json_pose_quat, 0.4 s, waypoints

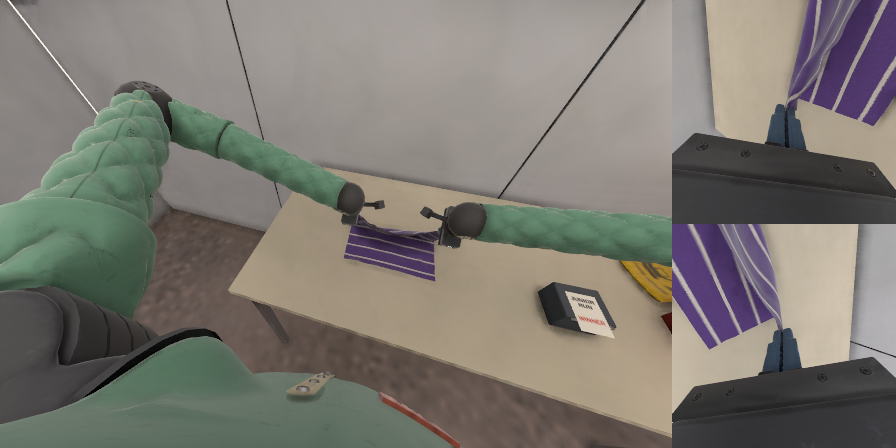R 680 -171 145, 55 0 -84, 84 0 55, 2. L 691 123 126, 55 0 -84, -84 0 -55, 2. Base. Head 17 49. Camera 139 22 715, 62 20 -76, 29 -96 0
{"right": {"position": [0.680, -0.171, 0.145], "rotation": [0.203, 0.677, 0.678, 0.201], "gripper": 0.002}, "left": {"position": [0.691, 0.123, 0.126], "rotation": [0.202, -0.679, 0.676, -0.202], "gripper": 0.002}, "base": [0.000, 0.000, 0.000], "head": [0.299, 0.849]}

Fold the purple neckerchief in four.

{"right": {"position": [0.644, -0.174, 0.118], "rotation": [0.239, 0.665, 0.666, 0.239], "gripper": 0.003}, "left": {"position": [0.659, 0.120, 0.104], "rotation": [0.237, -0.667, 0.665, -0.238], "gripper": 0.003}, "head": [0.297, 0.849]}
